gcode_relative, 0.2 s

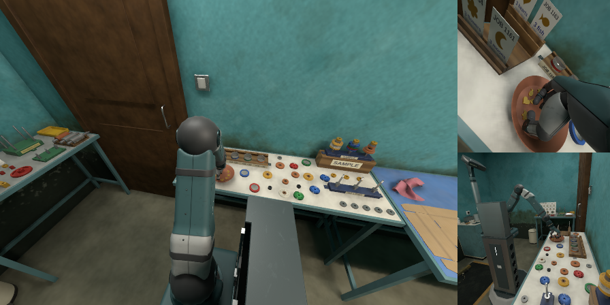R 126 -506 807, -2 15 -99, 10 -98 -15, 7, tips 18 31 106, 18 63 107, 6 43 74. Base. Head -79 39. Camera -44 89 1497, 14 -76 -63, -98 -19 0

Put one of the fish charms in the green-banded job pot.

G91 G1 X-5.9 Y-0.9 Z0.2 A0.3 B0.0 C-1.2 S8.0
